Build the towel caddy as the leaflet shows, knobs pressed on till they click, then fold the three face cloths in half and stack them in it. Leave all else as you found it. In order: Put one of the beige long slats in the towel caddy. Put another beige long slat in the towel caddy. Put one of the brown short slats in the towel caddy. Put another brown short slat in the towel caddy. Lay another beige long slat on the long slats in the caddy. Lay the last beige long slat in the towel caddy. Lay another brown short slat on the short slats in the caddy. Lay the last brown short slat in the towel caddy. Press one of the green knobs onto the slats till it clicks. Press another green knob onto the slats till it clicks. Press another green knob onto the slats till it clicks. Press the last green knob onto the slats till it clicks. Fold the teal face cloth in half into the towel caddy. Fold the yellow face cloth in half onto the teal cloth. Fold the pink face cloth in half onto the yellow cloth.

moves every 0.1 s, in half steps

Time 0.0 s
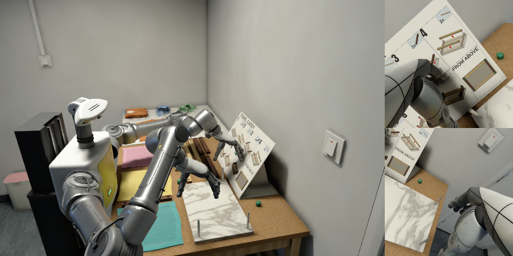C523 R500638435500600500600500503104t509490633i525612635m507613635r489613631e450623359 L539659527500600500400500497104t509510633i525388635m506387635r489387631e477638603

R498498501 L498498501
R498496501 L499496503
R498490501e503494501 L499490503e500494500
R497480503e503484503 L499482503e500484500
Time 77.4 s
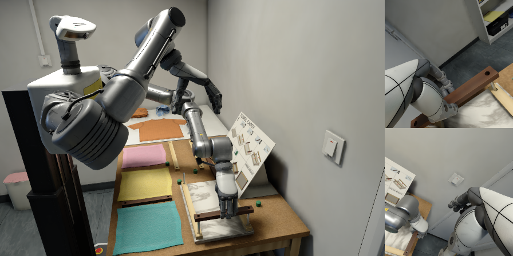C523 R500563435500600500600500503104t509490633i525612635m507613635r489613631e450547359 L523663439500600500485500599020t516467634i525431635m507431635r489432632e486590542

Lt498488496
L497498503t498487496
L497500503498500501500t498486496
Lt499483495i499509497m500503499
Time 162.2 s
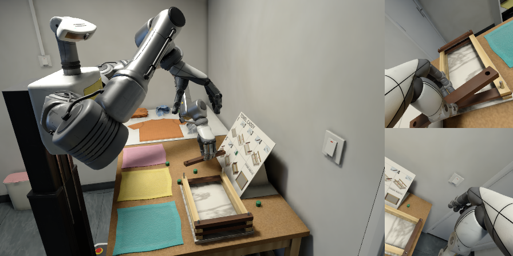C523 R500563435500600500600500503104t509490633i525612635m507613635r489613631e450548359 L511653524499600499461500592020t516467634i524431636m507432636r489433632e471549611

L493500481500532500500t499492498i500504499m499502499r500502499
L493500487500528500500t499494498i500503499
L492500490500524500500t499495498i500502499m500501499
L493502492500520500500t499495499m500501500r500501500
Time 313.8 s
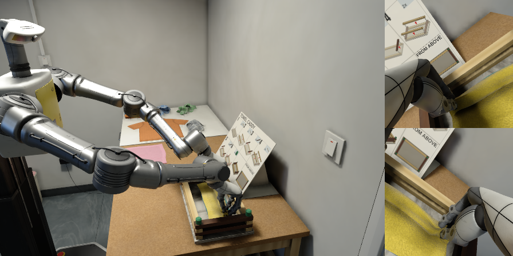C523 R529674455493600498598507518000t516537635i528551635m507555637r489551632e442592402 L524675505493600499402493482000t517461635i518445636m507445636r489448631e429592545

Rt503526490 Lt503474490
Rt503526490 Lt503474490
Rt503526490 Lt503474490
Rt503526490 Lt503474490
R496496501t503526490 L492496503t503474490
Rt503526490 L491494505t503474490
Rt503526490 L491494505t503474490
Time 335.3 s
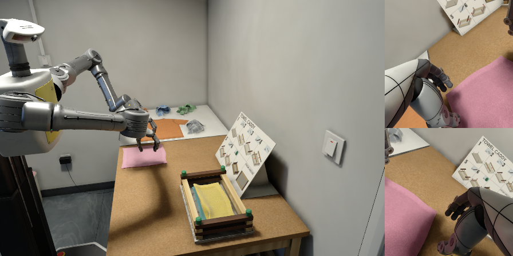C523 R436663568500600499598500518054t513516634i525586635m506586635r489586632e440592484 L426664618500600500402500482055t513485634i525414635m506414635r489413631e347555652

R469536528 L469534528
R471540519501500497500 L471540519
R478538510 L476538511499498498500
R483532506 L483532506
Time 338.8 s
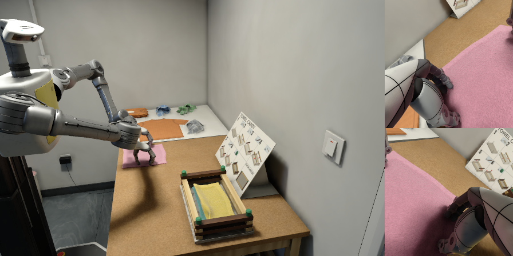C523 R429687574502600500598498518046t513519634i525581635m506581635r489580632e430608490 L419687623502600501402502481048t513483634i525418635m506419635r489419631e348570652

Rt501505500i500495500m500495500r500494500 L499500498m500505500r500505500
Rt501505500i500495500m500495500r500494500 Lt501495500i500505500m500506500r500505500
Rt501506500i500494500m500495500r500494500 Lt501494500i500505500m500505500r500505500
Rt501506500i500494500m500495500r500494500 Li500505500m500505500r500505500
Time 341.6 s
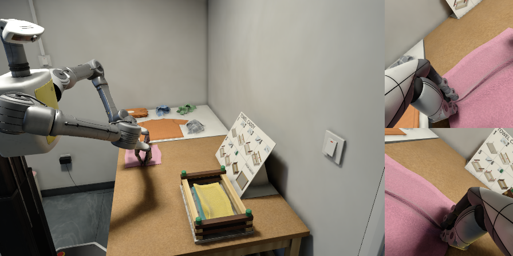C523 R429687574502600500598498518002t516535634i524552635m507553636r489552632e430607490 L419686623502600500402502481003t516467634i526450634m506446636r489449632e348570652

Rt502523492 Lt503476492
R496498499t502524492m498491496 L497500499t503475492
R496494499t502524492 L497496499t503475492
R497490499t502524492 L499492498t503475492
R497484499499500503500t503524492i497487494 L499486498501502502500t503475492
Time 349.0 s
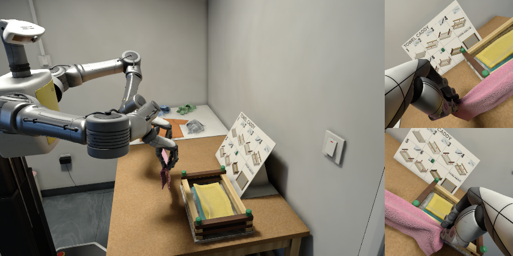C523 R472640485502600501598498519001t516536635i523553635m506554637r489552632e443565395 L463640534502600501402502482002t516465635i527450634m508445638r489449632e417555609

R519494432t503524491 L519492432t503476491e538504438
R519494432501500497500t503524491 L519494432499500498500t503476491e534506439
R519492434t503524491 L519494432499500496500t503476491e532504436
R517492435t503524491 L517494435t503475491
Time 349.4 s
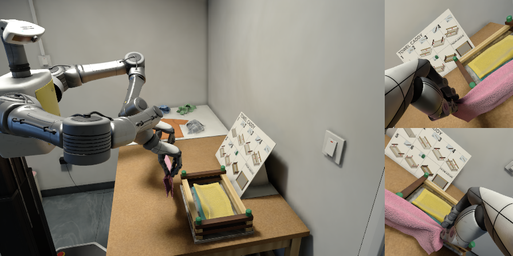C523 R476639470503600501598497519001t516536635i523554635m506554637r489552632e435561383 L467639520503600501402503482002t516465635i527450634m508445637r489449632e424555596

R517494435t503524491 L517494435t503475491
R517496435499500498500t503523491 L516494437499500498500t503475491
R519492438t503523491 L517492439t503475491e519502440
R521492444t503524492 L519494445501500496500t503475491
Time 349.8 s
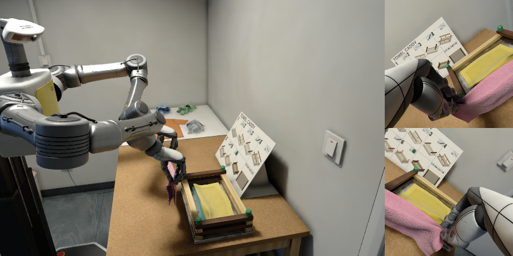C523 R480639457504600501598496519001t516536635i523553635m506554637r489552632e426558374 L471639506504600501402504481002t516465635i527450634m508445638r489449632e429556583

R523494452501502497500t503524492 L525494451t503475491
R532494463t503524492 L532494463t503475491
R539496473501500496500t503524491 L540494475499502496500t503475491
R545496489501500496500t503524491 L545494489500502494500t503475491
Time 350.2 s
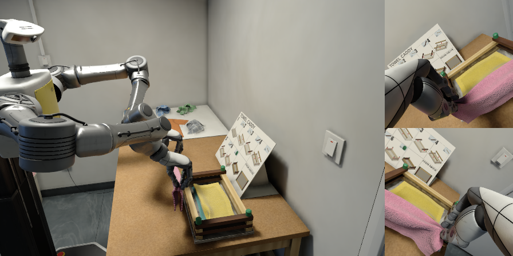C523 R487638448505600502598494518001t516536635i523554635m506554637r489552632e422556370 L478638497506600501402506482002t516465635i527450634m508445638r489449632e431557575

R547496501501500496500t503523491 L546496499500500494500t503475491e504506482
R548494509501500496500t503523492 L547496507t503475491e502502489
R548496509500500494500t503523492 L548496511501500496500t503475491e502504489
R546496511t503524492 L546498511500500494500t503475491e502512493
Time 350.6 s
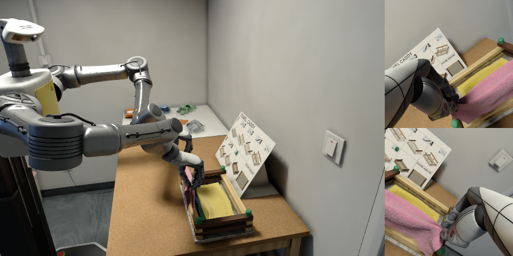C523 R496638448508600502598492518001t516536635i523554635m506554637r489552632e425558373 L487638498508600502402508482002t516465635i527450634m508445638r489449632e432558572

R544494512501500496500t503524492 L544496512500500494500t503476491e502512493
R542496511501500496500t503524492 L542496511501500496500t503476491e502512493
R539496509500500494500t503523492 L537496510501500496500t503476491e502508489
R533496510t503523491 L533496510t503475491
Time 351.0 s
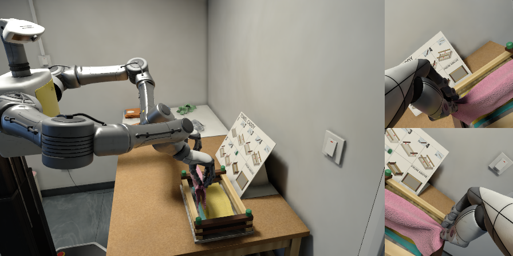C523 R507637450511599502598489519001t516537635i523554635m506554637r489552632e430559377 L498637499511599503402511482002t516465634i527450634m508445638r489449632e432559571

R528496507501502496500t503523491 L529498509501500496500t503475491
R525496506t503523492 L526496508t503475491
R521496505501500497500t503523492 L521496505t503476491
R515496505t503524492 L517496505499500498500t503476491
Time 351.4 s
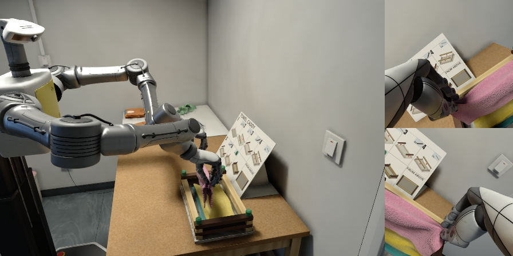C523 R513637451512599502598488518001t516536635i523554635m506554637r489552632e432560380 L505637501513599503403513482002t516465634i527450634m508445638r489449632e432560570

R510496505501500497500t503524492 L510498505t503476491
R506498504t503523492 Lt503475491
R501498502t503523492 L499498503499500498500t503475492
Rt503523492 Lt503476492
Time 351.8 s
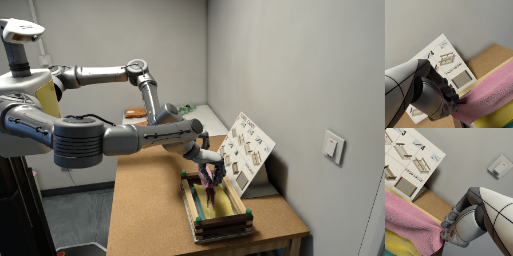C523 R515637452513599503597487518001t516537635i523554635m506554637r489552632e433561380 L506637501513599503403514482002t516465634i527450634m508445638r489449632e432561570

Rt503523492 Lt503476491
Rt503523492 Lt503476491
Rt503523492 Lt503476491
R497496503t503523492 Lt503476491
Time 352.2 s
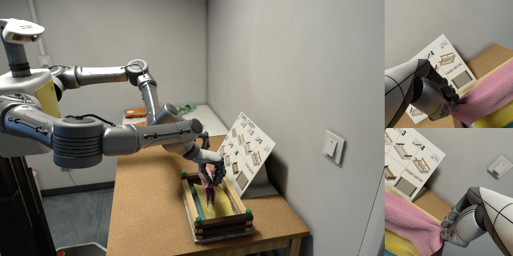C523 R515637452513599503597487518001t516537635i523554635m506554637r489552632e433561380 L506637501514599503403514482002t516465634i527450634m508445638r489449632e432561570

R496496506t503523492 L496496506t503476491
Rt503523492 Lt503476491
Rt503523492 L497498503t503476491
Rt503523492 Lt503476491
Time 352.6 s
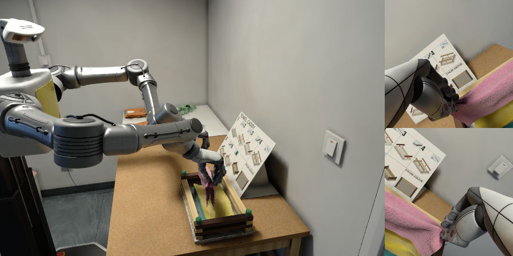C523 R515637452513599503597486518001t516537635i523554635m506554637r489552632e433561381 L506637502514599503403514482002t516465634i527450634m508445638r489449632e432561570

Rt503523492 Lt503475492
Rt503523492 Lt503475492
Rt503523492 Lt503475491
Rt503523492 Lt503476491
Rt503523492 Lt503476491
Rt503523492 Lt503476491
Rt503523492 Lt503476491
Rt503523492 Lt503476491e501496491
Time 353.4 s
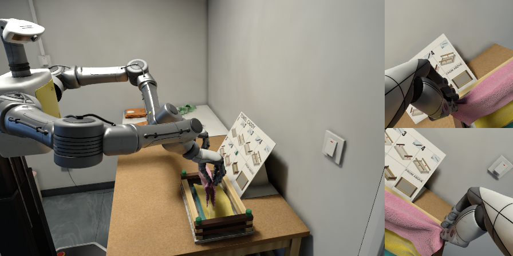C523 R515637452513599503597487518001t516537635i523554635m506554637r489552632e433561381 L506637502514599503403514482002t516465634i527450634m508445638r489449632e432561570

Rt503523492 Lt503476491e501480485
Rt503523492 Lt503476491e501468478
Rt503523492 Lt503476491e501470478
R503498503t503523492 L503496503t503476491
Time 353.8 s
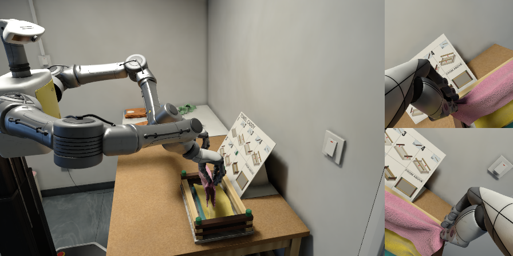C523 R515637452513599503597486518001t516537635i523554635m506554637r489552632e433561380 L506637501514599503403514482002t516465634i527450634m508445638r489449632e432555567

R510498505499500498500t503523492 L510498505t503476491
R517500507t503523492 L518500509t503476491
R522498507t503523492 L522498507501500497500t503476491
R526498508499500498500t503523492 L526498508t503476491
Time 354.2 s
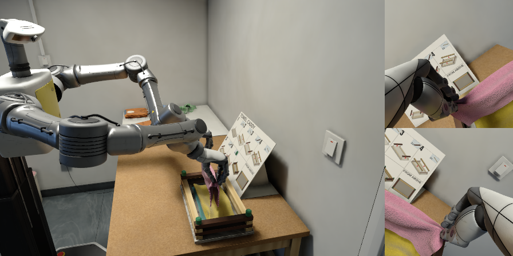C523 R520637453514599503597486518001t516537635i523554635m506554637r489552632e434562383 L511637502514599503403515482002t516465634i527450634m508445638r489449632e432555566

R529498509501500496500t503523492 L530498506t503476491
R533498510t503523492 L535498509499502498500t503476491
R539498508t503523492 L539498509499502496500t503476491
R544498510501500496500t503523492 L544498512501500496500t503476492
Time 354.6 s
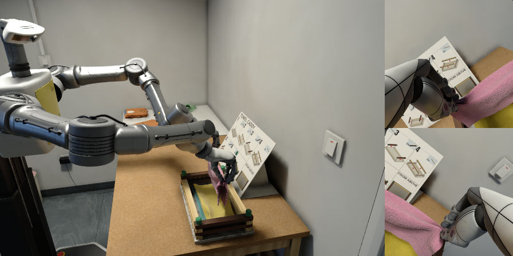C523 R528637454515599503597485518001t516537635i523554635m506554637r489552632e438563387 L519637504515599503403516482002t516465634i527450634m508445638r489449632e433558564

R546500511t503523492 L548500511501500496500t503476492
R548500511t503523492 L548500511t503476491
R548500511t503523492 L548500511t503476491
R548500511t503523492 L548500511t503476491e502530457
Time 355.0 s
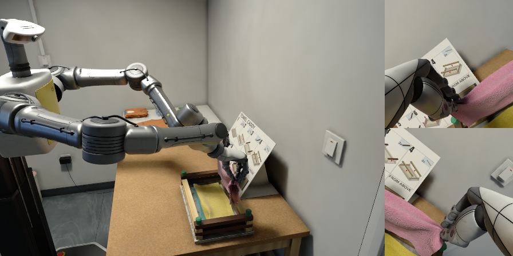C523 R538638457516599503597484518001t516537635i523554635m506554637r489552632e442566394 L530638506516599503403516482002t516465634i527450634m508445638r489449632e433563559

R547500513t503523492 L546502511t503476491e500530451
R544502512t503523492 L544500512t503476491
R544500510t503523492 L542500511t503476491
R539502509t503523492 L537504510t503476492
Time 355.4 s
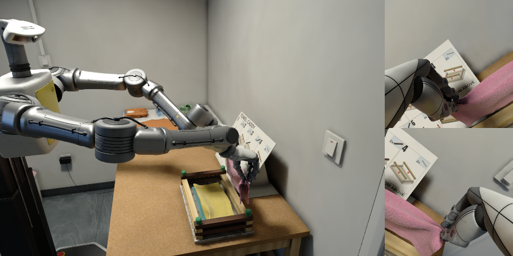C523 R547639458516599503597484518001t516537635i523554635m506554637r489552632e446570402 L539639508516599503403516482002t516465634i527450634m508445638r489449632e433569551

R535502509t503523492 L531510510t503476492
R526508508t503523492 L521524516503498501500t503476491e478564402
R517514507t503523492 L512518509501498497500t503476491e471568387
R508520504t503523492 L502504495500500494500t503476491e472546421
